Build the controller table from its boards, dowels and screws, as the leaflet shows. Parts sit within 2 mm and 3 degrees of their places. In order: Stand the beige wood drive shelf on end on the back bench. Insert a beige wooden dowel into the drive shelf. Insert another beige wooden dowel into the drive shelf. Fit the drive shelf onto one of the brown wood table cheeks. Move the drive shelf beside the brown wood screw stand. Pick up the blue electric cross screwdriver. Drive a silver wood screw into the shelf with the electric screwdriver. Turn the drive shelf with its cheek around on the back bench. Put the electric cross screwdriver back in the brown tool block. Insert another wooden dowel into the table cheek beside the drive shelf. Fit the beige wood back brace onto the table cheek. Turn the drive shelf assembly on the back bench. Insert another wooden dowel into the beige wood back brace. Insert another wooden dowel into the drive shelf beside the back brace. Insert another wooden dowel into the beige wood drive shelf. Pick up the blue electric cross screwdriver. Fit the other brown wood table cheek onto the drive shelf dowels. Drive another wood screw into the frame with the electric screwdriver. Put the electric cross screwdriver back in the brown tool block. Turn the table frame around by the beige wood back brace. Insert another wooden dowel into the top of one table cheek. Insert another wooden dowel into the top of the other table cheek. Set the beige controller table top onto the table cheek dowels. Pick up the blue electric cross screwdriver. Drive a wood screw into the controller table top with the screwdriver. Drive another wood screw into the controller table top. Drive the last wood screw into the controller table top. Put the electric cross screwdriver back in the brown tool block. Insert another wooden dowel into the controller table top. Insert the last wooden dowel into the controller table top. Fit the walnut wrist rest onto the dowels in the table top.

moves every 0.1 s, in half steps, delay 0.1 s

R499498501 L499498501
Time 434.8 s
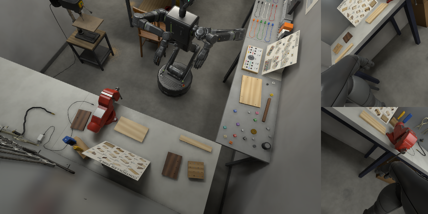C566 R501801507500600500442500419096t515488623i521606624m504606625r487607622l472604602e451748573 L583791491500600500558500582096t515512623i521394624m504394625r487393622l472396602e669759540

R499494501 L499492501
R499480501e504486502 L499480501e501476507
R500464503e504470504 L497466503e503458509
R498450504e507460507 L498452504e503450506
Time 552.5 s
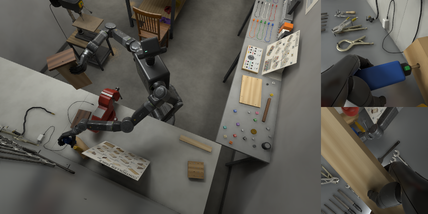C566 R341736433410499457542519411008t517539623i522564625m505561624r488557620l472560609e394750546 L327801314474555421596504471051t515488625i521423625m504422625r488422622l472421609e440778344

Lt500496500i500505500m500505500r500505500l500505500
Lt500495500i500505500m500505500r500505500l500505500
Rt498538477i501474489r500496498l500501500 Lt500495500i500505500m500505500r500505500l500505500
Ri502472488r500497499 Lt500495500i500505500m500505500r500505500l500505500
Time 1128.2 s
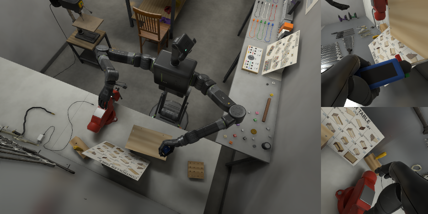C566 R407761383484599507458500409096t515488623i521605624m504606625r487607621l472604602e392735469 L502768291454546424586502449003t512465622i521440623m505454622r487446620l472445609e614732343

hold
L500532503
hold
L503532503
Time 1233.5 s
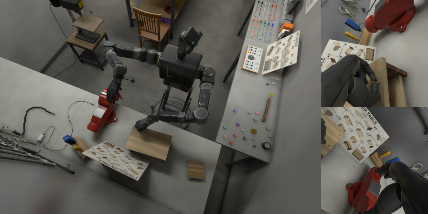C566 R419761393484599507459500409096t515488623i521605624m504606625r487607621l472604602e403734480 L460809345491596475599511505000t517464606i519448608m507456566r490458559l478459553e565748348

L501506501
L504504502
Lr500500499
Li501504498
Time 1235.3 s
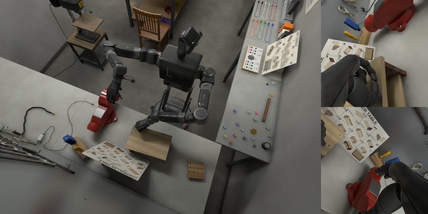C566 R419761393484599507459500409096t515488623i521605624m504606625r487607621l472604602e403734480 L460810345491596475599511505000t518463606i520447608m507455563r490457556l478458551e564749348

hold
L503502500
L503508500
L504514499t502486493i502513491
L504516499t503484491i503516489
L503508500500500500500t503481489i503518487
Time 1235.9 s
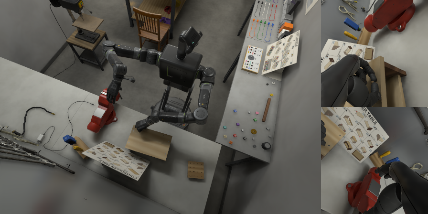C566 R420761394484599507459500409096t515488623i521605624m504606625r487607621l472604602e403734480 L460811345490596475599511505000t517463606i520447608m507455563r490457556l478458551e565749348

L501502499t503484491i503516489
L501500499t501494497i501506496
Lt500501500i500499500
hold
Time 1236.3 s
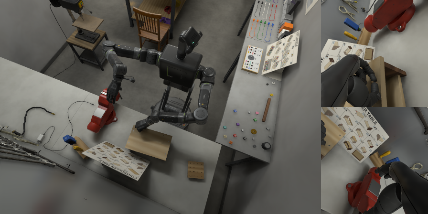C566 R419761394484599507459500409096t515488623i521605624m504606625r487607621l472604602e403735480 L460811345490596475599511505000t517463606i519447608m507455563r490457556l478458551e565749348

Lt500502500i500498500
Lt500503500i500497500
Lt500505500i500495500
Li500495500
Lt500504501i500497500
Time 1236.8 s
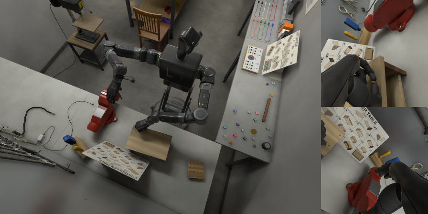C566 R419761393484599507459500409096t515488623i521605624m504606625r487607621l472604602e403734480 L459811345490596475599511505002t517466605i519444608m507455563r490457556l478458551e565749348

Lt500504501i499500500
L504498502i500501500
L506492500
L507484499
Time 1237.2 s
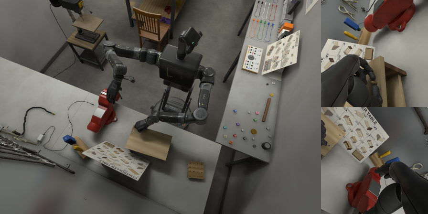C566 R419761394484599507459500409096t515488623i521605624m504606625r487607621l472604602e403734480 L459811345491596475599511505006t517470605i519442608m507455563r490457556l478458551e564749348

L506478497t501499501i500498500m500501502r500501501l500501501
L504480499t500496500i499497500m500501505r500500503
L503486500t500496499i499498500m500502507r500501505l500501504
L504492502t500497500m499501507r500503505l501501503
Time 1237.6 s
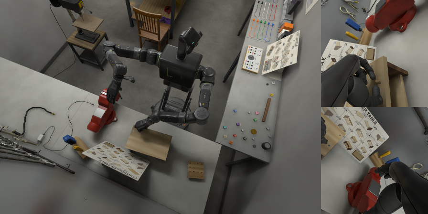C566 R419761393484599507459500409096t515488623i521605624m504606625r487607621l472604602e403734480 L460808344490596475599511505006t517469606i519440608m507456565r490457557l478459551e565748347

Lm499500506r500502505l501501506
Li500502500r500501505l501501506
Lt500496500i500505500
hold
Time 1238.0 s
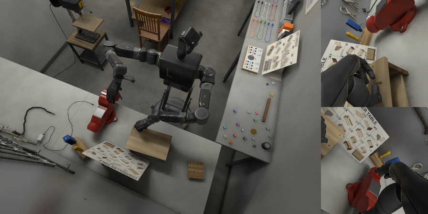C566 R419761393484599507459500409096t515488623i521605624m504606625r487607621l472604602e403734480 L460807344490596475599511505003t517467606i518440608m506457573r490460564l479461558e566747347

Li501505500
Lt500498500i501505500
Lt500498500i501505500
Lt500498500
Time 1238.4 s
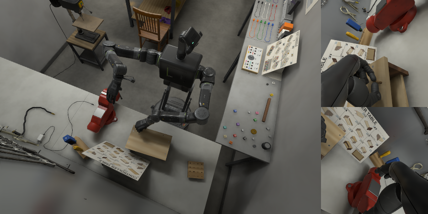C566 R419761393484599507459500409096t515488623i521605624m504606625r487607621l472604602e403734480 L460807344490596475599511505000t517463606i519446608m506457574r490460566l479461560e566747347

Lt500496500i500500499
Lt500496500
Lt500499499i500503498
Lt501493495i501511494m500500499r500500499l500500498
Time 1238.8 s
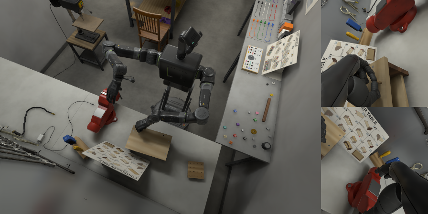C566 R419761393484599507459500409096t515488623i521605624m504606625r487607621l472604602e403734480 L460807344491596475599511505000t517459607i519446608m506457574r490460566l479461560e566747347

L503506500t503484488i504519487m500500497r500500497
L504514502t504478483i504524480l501500497
L506518500m500500497r500500497
L507524499t505478483m500500497r500500497l501499497
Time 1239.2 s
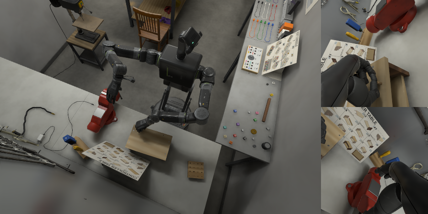C566 R419761394484599507459500409096t515488623i521605624m504606625r487607621l472604602e403734480 L460808344490596475599511505000t517458605i520449607m506457571r490460563l479461558e566748347

L509528497i505522482m500500497r500500497
L509528497m500500497r500500497l500500498
L509528497m500500497r500500497l500500498
Lm500500497l500500498
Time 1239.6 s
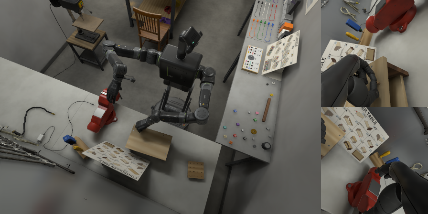C566 R420761394484599507459500409096t515488623i521605624m504606625r487607621l472604602e403734480 L460809345489596474599512505000t516458605i519449607m506456568r490460560l479460555e566749347

Lm500500497r500499498l500499498
hold
Lm500499498r499499499l500499499
Lr499499499l500499499
hold
Lr500499499l500499499
Lr500498499
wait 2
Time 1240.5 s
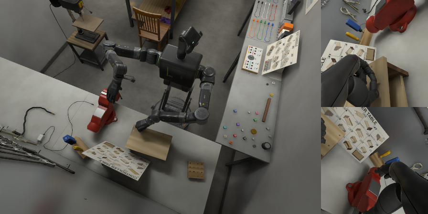C566 R420761394484599507459500409096t515488623i521605624m504606625r487607621l472604602e403734480 L460809345489596474599512505000t516457605i519449607m506455563r490457556l478458551e566749347

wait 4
L507520496
L506510497e500496500
L506502497e500492500
L504496499e496492501
Lt504485489i503516488m500500502r500501502l500501501
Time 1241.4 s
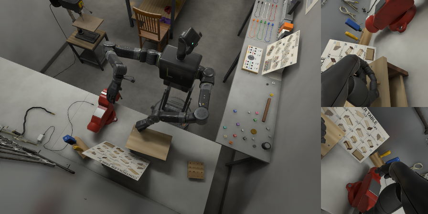C566 R419761394485599507459500409096t515488623i521605624m504606625r487607621l472604602e403735480 L460809345490596475599511505000t516457605i519449607m506455563r490457556l478458551e565748347

Lt503498497i501502496m500501504r500502505l501502505
Lt502509502i499491500m500501509r500504507l501503506
Lt501510503i498490501m500500506r500502507l501502506
Lt500508502m500500503
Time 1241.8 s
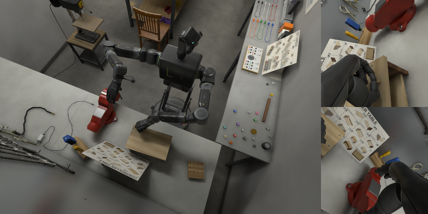C566 R419761393484599507459500409096t515488623i521605624m504606625r487607621l472604602e403734480 L460809344491596475599511505000t518461605i519444607m506457570r490460562l479461556e565747347

Lm500500502r500499503
Lm500500502r500500502l500500501
L501494501m500500502l500500501
L501486504499500499500m500500502
L498478507497500497500
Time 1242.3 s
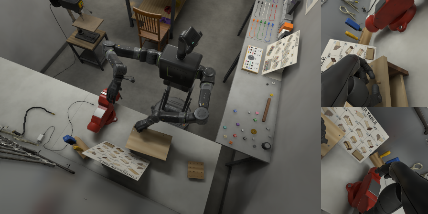C566 R419761393484599507459500409096t515488623i521605624m504606625r487607621l472604602e403734480 L460809344491596475599511505004t517467606i518439608m506456573r490460566l479461559e565747347

hold
L500492503
hold
hold
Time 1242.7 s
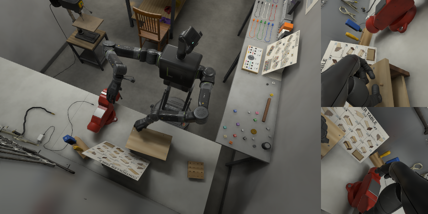C566 R419761394484599507459500409096t515488623i521605624m504606625r487607621l472604602e403734481 L460806345492596473599510505004t517467606i518439608m506457574r490460566l479461559e564745348

hold
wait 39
L503478500
L504460499500498500500t500501500
L519448485501492499500
